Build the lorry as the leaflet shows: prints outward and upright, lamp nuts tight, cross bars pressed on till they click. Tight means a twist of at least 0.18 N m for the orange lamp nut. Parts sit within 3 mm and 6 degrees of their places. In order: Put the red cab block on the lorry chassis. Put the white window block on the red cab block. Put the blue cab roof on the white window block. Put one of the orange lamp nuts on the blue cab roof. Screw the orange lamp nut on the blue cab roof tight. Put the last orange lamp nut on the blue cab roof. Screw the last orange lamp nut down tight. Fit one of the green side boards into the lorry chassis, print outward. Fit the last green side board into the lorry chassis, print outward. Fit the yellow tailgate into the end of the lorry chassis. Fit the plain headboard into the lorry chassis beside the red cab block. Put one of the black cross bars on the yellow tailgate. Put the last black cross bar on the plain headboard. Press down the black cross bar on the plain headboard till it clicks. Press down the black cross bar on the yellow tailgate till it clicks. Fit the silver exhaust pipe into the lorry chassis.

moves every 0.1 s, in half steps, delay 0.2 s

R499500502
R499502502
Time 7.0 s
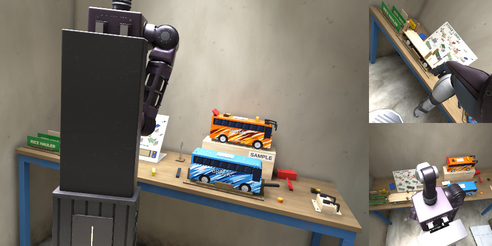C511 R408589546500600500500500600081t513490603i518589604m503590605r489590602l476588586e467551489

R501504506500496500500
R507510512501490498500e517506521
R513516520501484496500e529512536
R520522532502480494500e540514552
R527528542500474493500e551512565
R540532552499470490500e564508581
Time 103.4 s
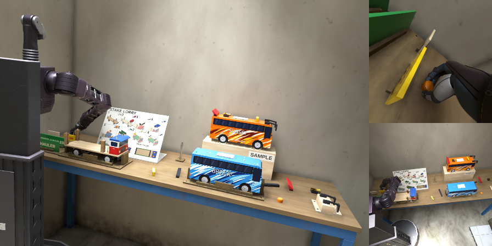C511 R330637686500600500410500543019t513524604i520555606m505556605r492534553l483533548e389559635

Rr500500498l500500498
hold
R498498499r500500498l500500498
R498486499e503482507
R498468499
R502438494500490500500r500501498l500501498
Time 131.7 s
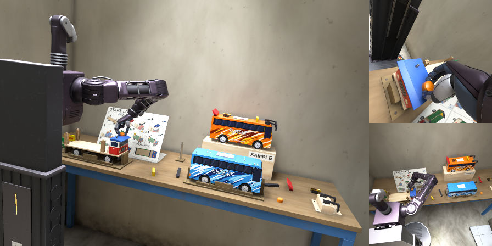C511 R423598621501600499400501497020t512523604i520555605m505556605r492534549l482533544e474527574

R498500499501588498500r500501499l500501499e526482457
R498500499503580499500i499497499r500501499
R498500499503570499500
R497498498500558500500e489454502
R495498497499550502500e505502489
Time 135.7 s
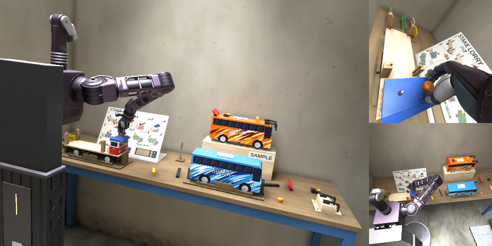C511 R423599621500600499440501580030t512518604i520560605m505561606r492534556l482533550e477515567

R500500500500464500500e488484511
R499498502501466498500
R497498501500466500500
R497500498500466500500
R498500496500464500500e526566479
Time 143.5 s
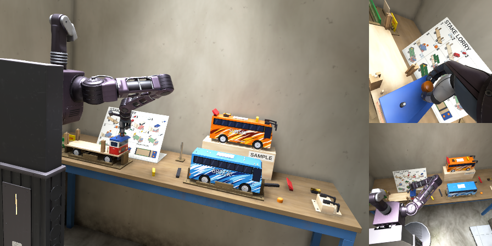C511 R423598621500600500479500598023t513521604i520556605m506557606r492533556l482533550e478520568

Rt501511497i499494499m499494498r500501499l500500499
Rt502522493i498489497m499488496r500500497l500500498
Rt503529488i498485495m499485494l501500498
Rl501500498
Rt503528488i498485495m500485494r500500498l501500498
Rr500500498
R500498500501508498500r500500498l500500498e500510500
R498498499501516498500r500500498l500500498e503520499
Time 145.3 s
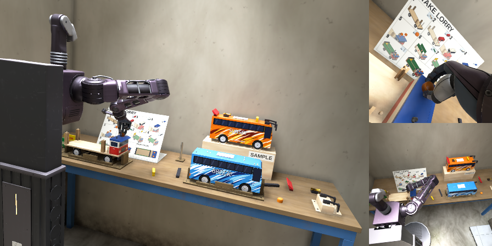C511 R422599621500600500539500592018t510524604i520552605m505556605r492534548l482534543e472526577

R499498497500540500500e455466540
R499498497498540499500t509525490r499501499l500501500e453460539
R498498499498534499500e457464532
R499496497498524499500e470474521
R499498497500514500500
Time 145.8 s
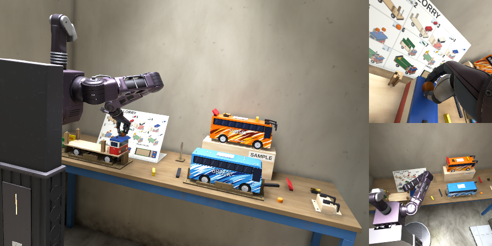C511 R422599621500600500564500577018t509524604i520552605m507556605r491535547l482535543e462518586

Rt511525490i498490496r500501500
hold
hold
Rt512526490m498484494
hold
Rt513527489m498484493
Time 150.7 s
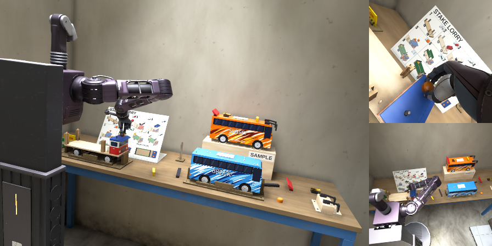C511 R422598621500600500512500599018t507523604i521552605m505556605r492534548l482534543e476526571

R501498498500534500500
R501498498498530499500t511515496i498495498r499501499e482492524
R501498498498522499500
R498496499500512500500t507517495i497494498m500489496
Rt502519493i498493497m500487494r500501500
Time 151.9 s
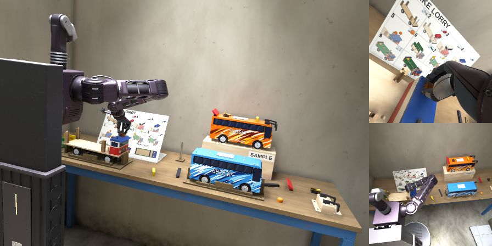C511 R422598621500600500539500592013t516527604i520549605m504557606r491536547l482535542e472527577

Rt499508498i499497499m500494498
Rt501500500i500499500m500499500
Rt501498500i501502500m500502500
Rt500496500i500504500m500504500
Rt499493500i500510500m500506499r500500501l500500501
Rt497493500i500511500r500500503l501497503
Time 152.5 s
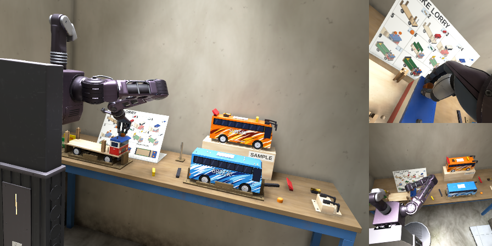C511 R422598621500600500539500592018t517525605i521551605m505559606r491536547l482535543e472527577

Rt497496500i499509499m501500499r500499503l500499504
Ri499504500r500498506l500499505
Ri499500500l500500504
Rt499500500i500498500r500500503l501499503
Rr500500502l501499502
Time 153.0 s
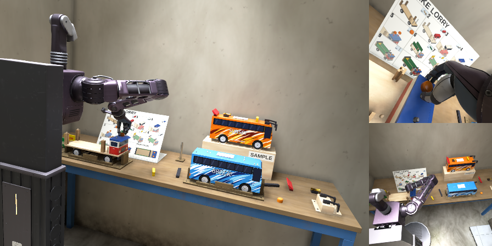C511 R423598621500600500539500592032t513518605i520563605m505561605r492534553l482533548e472527577

hold
Rl500500501
R498500499501496498500r500499501
R498500499500478500500
R498500499500458500500e523488469
R498500499500446500500
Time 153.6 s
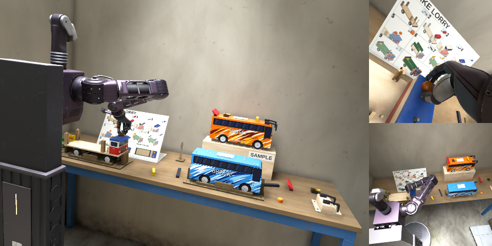C511 R422598621500600500529500596031t513518605i520561605m506561605r492534556l482533550e473527576

R498498499500442500500
R498500499500442500500e530502455
R498498499500446500500t500505500i500495500m500495500
R498500499500464500500i500491500
Rt500505500i500496500m500495500
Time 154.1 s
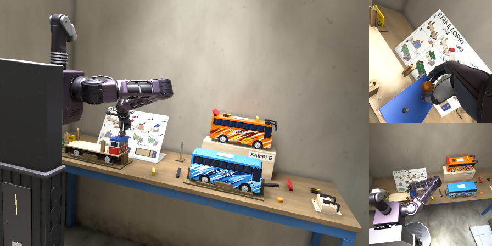C511 R423598621501600500482500598026t513520605i520559605m506559605r492533556l482533550e479525567

R497500501t500505500i500501500
Rt500507498i499497499m500497499
Rt502520493i499490497m499491496r500500498l500500498
Rt502522492i499488497m499490496l501500498
Rt502523491i499488496m499488495r500500497
R497498501500502500500t502524490m500488495l501501498
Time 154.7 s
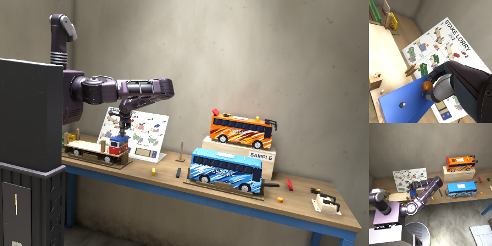C511 R423598621501600500479500598019t513524604i520554605m505556605r492533554l482533549e479525566

R497498501500508500500r500500498
R497498501500516500500r500500498l500500498
R497498501500526500500r500500498l500500498
R498498499500534500500
R498498499500540500500t505528488i497488496m499486494r500500498l500500498
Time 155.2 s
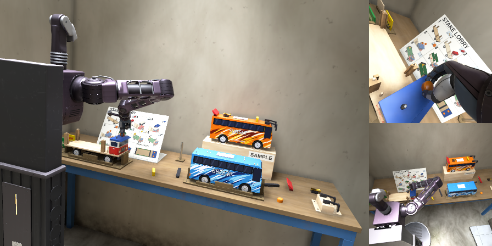C511 R423599621500600500492500600018t511524604i521553604m506556605r492533551l482533546e479526567

R498496499501542498500t507531486i497487495m499484493r500500498
R498496499499540497500t509534483i497485494m498482492l500501498
R500498500498540499500t510534483r500501498e480498530
R500498500500534500500t512534483
R501496498500526500500l500501499e484490521
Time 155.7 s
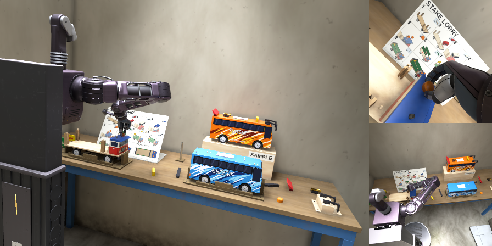C511 R422599621500600500523500597016t507526603i522552604m504557605r492534549l482534544e475529573

R501496498
R501496498498506499500t515532484r500501499
R500498500t516531485
hold
Rt516530485i495487495m501483492r499501500
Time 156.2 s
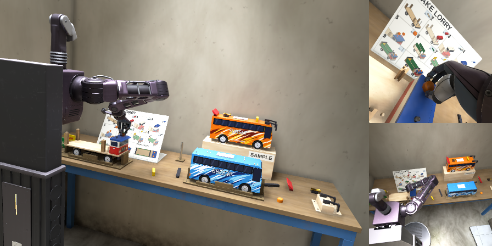C511 R422599621500600500534500594016t506526603i522552604m503556605r492535547l482535543e473528576

Rt516529486m501484493
hold
hold
Rt516530485m501485493
Rt512524490i498488496m500489495
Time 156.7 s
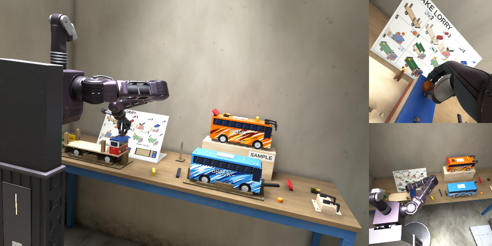C511 R422599621500600500534500594017t509525604i519554605m504555604r491536547l482535543e473528576

Rt504508498i499496499m500496499
Rt499499500i500501500m499501500
Rt499497500i500503500m499503500
Rt500496500i500505500m499505500
Rt503494500i500506500m500506500r500500503l500499503
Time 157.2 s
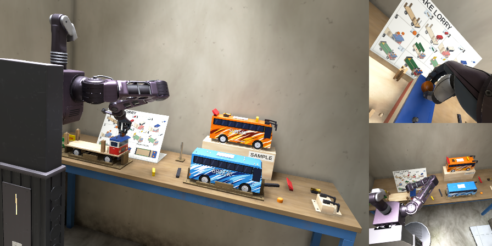C511 R423598621500600500534500594023t508521604i519557605m504557605r491536547l482535543e473528576

Rt504496500i500503500m501503500r500499503
Rm501500500r500498506l501498505
Rt502500500l500500503
Rr500500503
Rr500500502l500500501
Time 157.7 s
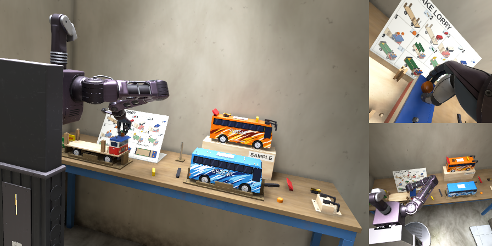C511 R422598621500600500534500594031t512517604i519561605m505561605r491534553l482533547e473528576

Rl500500501
Rr500500502
Rl501500501
R498500499500484500500
R499500497500454500500
R499498497500428500500e533480450
R499498497502420501500l500499501
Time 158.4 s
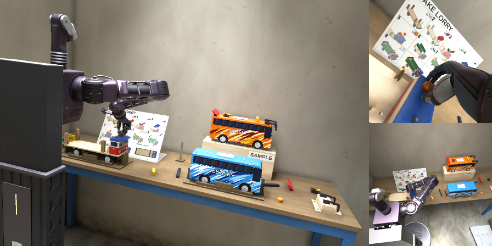C511 R423599621500600500515500599030t512517604i519561605m505560605r491534555l482533549e475527573

R498498499502436501500t500509500i501491500m500496500e528498454
R500498500502466501500
Rt500503500i500496500m500496500
Rm501500500
Rt501513496i498493498m500494498r500500499l500500499
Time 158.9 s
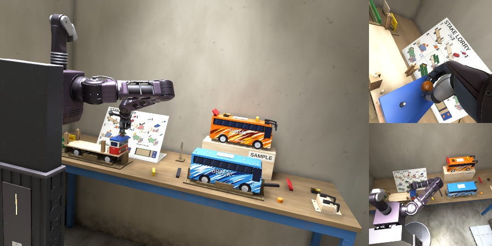C511 R423598621500600501478499598022t513522604i521556606m505557605r491534556l482533550e480526565

Rt503528489i498486495m500488495r500500497l501500498
Rt505537482i497480492m499483492
Rt504535483l501501498
Rm499483492r500500498l501500498
Ri498480492r500500498
R498496499500504500500t504534482r500500498l500500498
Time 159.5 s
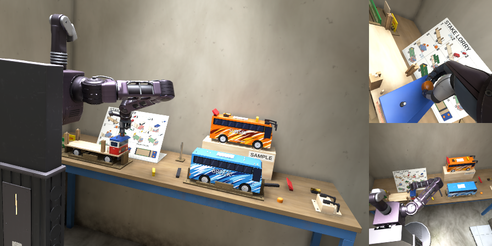C511 R423599621500600501479499598018t513525604i519554605m505556604r491534552l483533547e480526565

R498496499500512500500r500500498l500500498
R497496501501520498500
R497496501499530497500i496482493r500500498l500501498
R498496499498536499500
R500498500500538500500t506532484i496484494m499483493r500501498
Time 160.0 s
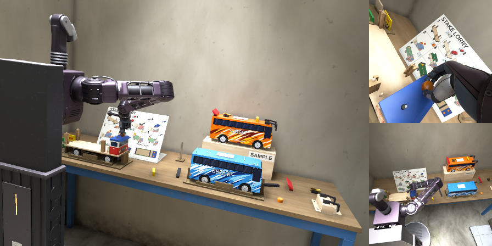C511 R423598621500600501491499600017t511525604i521553605m506556604r492534550l482533545e479528567

R500498500500538500500t508531485i497485494m499483493l500501499
R500498500500538500500t509530486i497486495m499484493
R498496499498534499500t510529487i497487495r500501499e482498527
R499496497499528497500t511528488i497488496m498485494e483490525
R501498498499518497500t511527489r500501499
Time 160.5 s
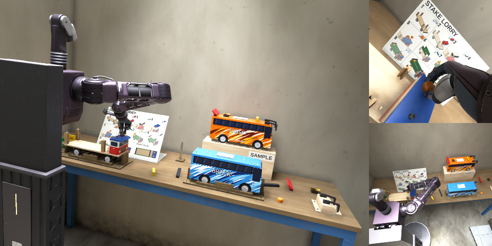C511 R422598621500600501525499597017t507525603i520552605m507557605r492535548l482535543e476530572

R501498498t512526489r500501499
Ri498489496m498486494
Rt512526489
hold
Rt511527489
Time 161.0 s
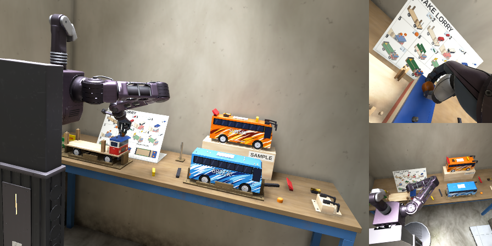C511 R422599621501600501530499595018t509524604i520552605m505557605r492536547l482535543e474530574

Rt511528488i497488496
R498496499500502500500
Rt511528487i497486495
hold
Rt509522492i498489496m500490496
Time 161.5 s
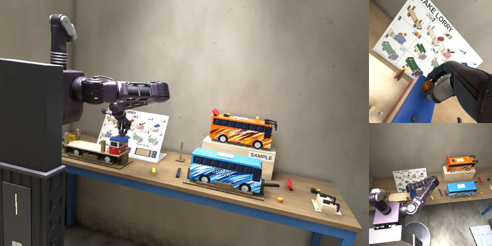C511 R423599621501600501530499595017t511525604i522553605m504556604r492536547l482535543e474530574

Rt503508498i499496499m500496499
Rt500499500i499501500m500501500
Rt500497500i499504500m500503500
Rt500495500i500505500m500505500
Rt502494500i499506500m501507500r500499504l500500501
Ri499505500m501503500r500499503l500498505
Rt502498500i499502500m501499500r500498506l500499504
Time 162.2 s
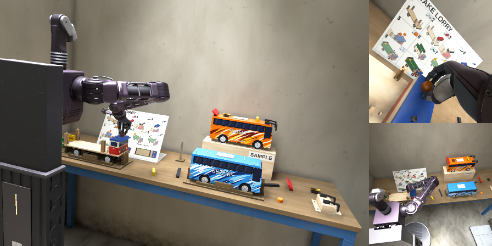C511 R423598621501600501531499595028t510519604i521559605m504561605r492536547l482535543e474530574

Rt501500500r500500503l500499502
Rr500500503l500500501
Rr500500502l500500501
Rl500500502
Rr500500502
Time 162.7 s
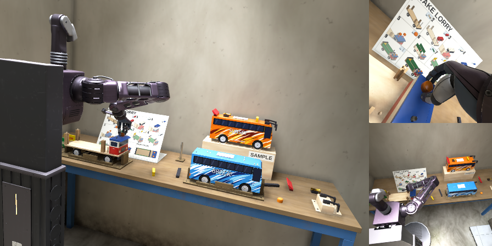C511 R423598621501600501531499595030t512517604i520561605m505560605r492534554l481533548e474530574

Rr500500502l501500502
R498494499
R498484499
R498470499e498466499
R498456499e497450498
R497454501e498450496
R497466498e499468494
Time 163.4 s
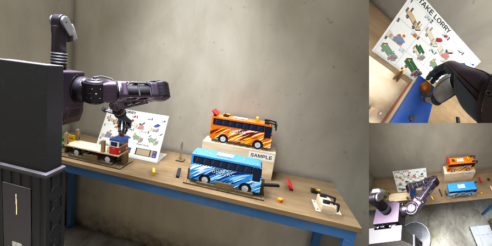C511 R423594621501600501531499595030t512517604i520561605m505560605r492534556l482533550e474524574

R498482499
hold
R497498501
hold
hold
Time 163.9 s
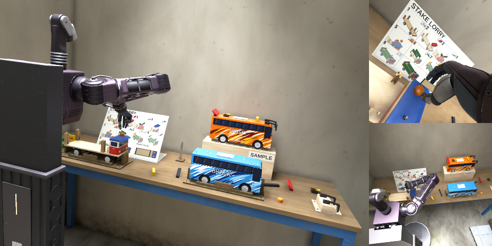C511 R423588621501600501531499595030t512517604i520561605m505560605r492534556l482533550e474520573

hold
R498512499500480500500
R498524499499462502500
R498532499499452502500
R498532499500450500500
R496532499500450500500
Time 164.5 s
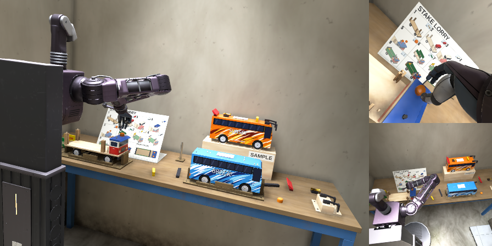C511 R423592621500600500510500599030t512517604i520561605m505560605r492534556l482533550e477522570

R497530501500454500500t501505500i500495500m500496500e514518478
R498518499500470500500t501509500e511514483
R498506499t501504500i500495500e506508492
Rt500498500i500495500e502504497
R497500501500500500500t500506498i499496499m500497499r500500499
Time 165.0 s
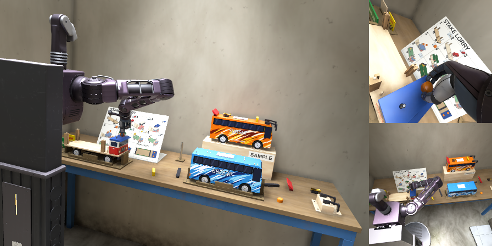C511 R423598621500600500479500598023t513522604i520557605m505557605r492534556l482533550e479525566

Rt502522493i498490497m500490497r500500498l500500498
Rt504535485i497484493m500484493
R498498499t504536483i497483493m500484493r500500497
Rt503529488i498485494m499486494l501500498
Rt502529488r500500498
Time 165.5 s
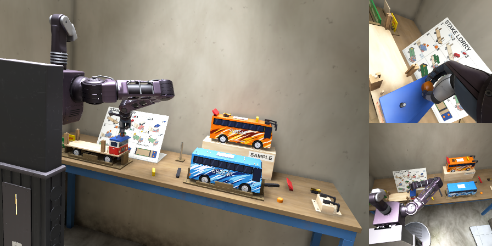C511 R422598621500600500479500598018t514524604i520554605m505555605r492534552l482533547e480526565

Rt502532485i498483494m499484493r500500498l501500498
R498498499500508500500t501525490i498487496m500488495r500500498l500500498
R499498502500516500500r500500498
R499498502500526500500r500500498l500500498
R500498500500532500500t502528488i498486495m500486494r500500498
R498498499500536500500t504530487i498485494m500485493r500500498
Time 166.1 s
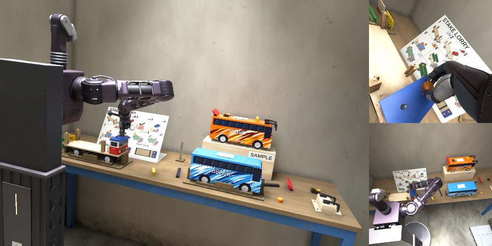C511 R422598621500600500492500600018t511524604i520553605m505556605r492534550l482533545e479527566

R500498500501538498500t506532485i498484494m500483492r499501498l500501499
R500498500501540498500t507531486i498485494
R498498499500538500500t508531486i497487495e482502527
R498496499498530499500t509530487r500501499l500501499
R500496500498522499500t511528488i497490496m497484493
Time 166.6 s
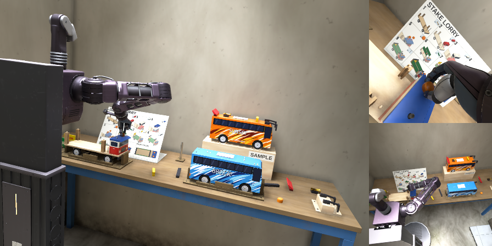C511 R422599621500600500521500598016t507524603i521551604m507556605r491535548l482534543e476530572

Rt512527489i498491497r500501499
R501496498500506500500t513526489i498492497m497485493
Rt513526490
Rt512525490i498493497m498486494
Rm499486494
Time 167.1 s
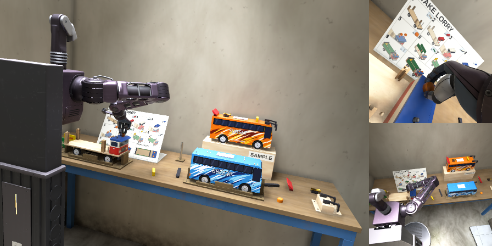C511 R422598621500600500530500595017t510524604i520550604m505556605r492536547l482535542e474530574

Rt510526489
Rt510527488i498493497m500485493
Rt510528488i498492497
Rm499484493
Rt505515496i499495499m499492497
Rt499500500i500499500m499500500
Rt500498500i500502500m500502500
Rt500496500i500504500m500504500
Rt501495500i500507500m500505500r500500501l500499501
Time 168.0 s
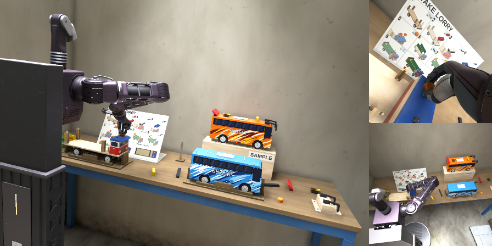C511 R422598621500600500530500595020t510522604i520552605m506558605r492536547l482535542e474530574

Rt501496500i499507500r500498505l500498504
R497500498t502498500i499507500m499500500r500499504l500499503
Ri500503500r500498504l501498503
Rr500500504l501499504
hold
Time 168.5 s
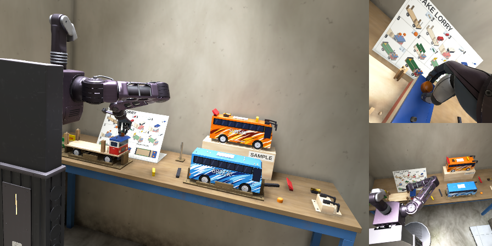C511 R423598621500600500531500595031t512517604i520561605m505561605r492534551l482533546e474530574

hold
R498488499t500501500r500500502
R498476499l500500501e497470501
R498462499e496456499
R497454501e498454496
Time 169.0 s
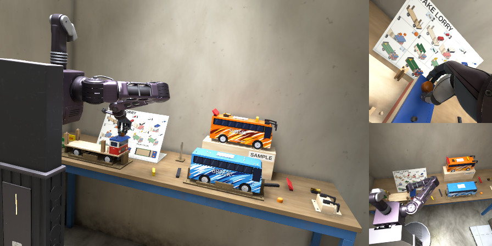C511 R423597621500600500531500595030t512518604i520561605m505560605r492534555l482532549e474528574

R497460501e499464494
R498472499e498470496
hold
hold
hold
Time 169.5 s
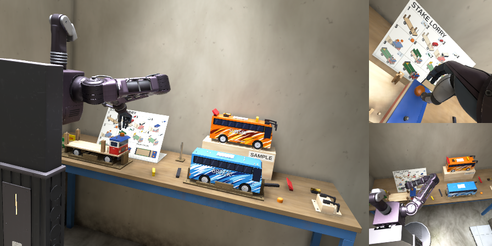C511 R423588621500600500531500595030t512518604i520561605m505560605r492534555l482532550e474519574

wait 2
R506494499500496500500t500493500i500507500m500507500
R520490499500490500500
R543482500500478500500
R564480504500470500500
R578482508500464500500
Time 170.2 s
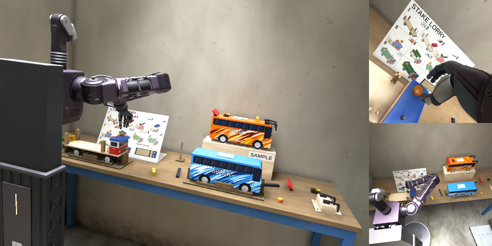C511 R425587621500600500526500597041t512513604i520567605m505566605r492534555l482532550e477518567

R580486512500464500500e538512413
R569490515500468500500e525514433
R555496515501474498500e515514455
R536498511501482498500e510516473
R522500507501490498500e508512481
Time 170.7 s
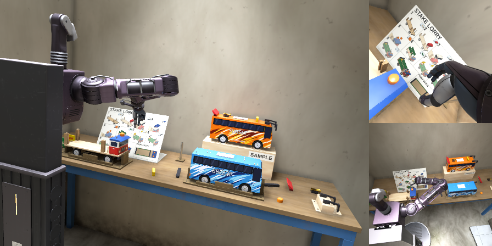C511 R444584624500600499498501600043t512511604i520568605m505567605r492534555l482532550e485520549

R511500502e503508492
hold
R497498501500500500500
hold
hold
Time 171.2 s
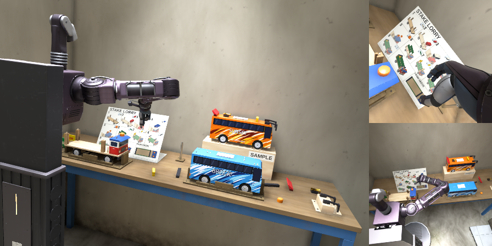C511 R449584625500600500491500600043t512511604i520568605m505567605r492534555l482532550e486522547

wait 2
B501497498
B504490495
B506482491
B509475487
B511468483
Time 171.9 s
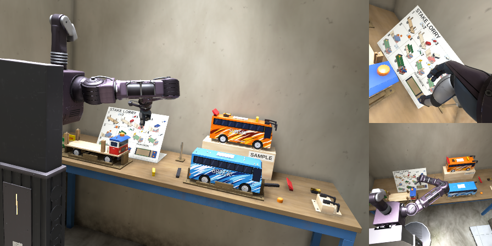C511 R451583625501600500492500600043t512511604i520568605m505567605r492534555l482532550e490522546

B513462479
B514456476
B516450473
B518446471
B519442469
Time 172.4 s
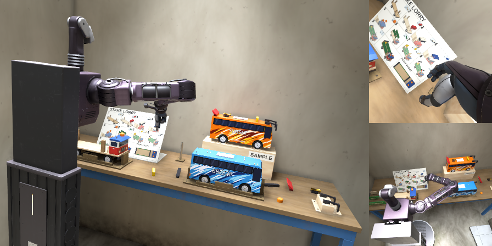C511 R479584619500600500499500600043t512511604i520568605m505567605r492534555l482532550e513522537

B520438467
B520436466
R497498498 B521434464
B522433464
B522434464
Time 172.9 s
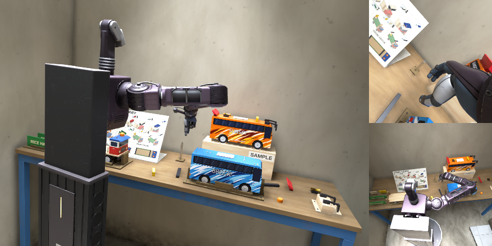C511 R527584605500600500512500599043t512511604i520568605m505567605r492534555l482532550e547522520

B521435465
B520438467
B519439468
B518444470
B517448472
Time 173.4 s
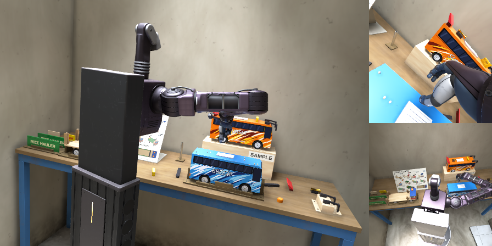C511 R566584587500600500523500597043t512511604i520568605m505567605r492534555l482532550e580522499

B516453475
B514459478
B512465481
B509472484
B507478488
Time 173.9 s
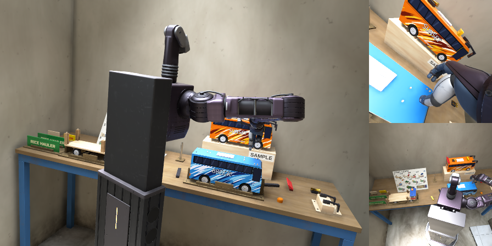C511 R598584569500600500532500595043t512511604i520568605m505567605r492534555l482532550e602522482

B505486493
hold
hold
hold
hold
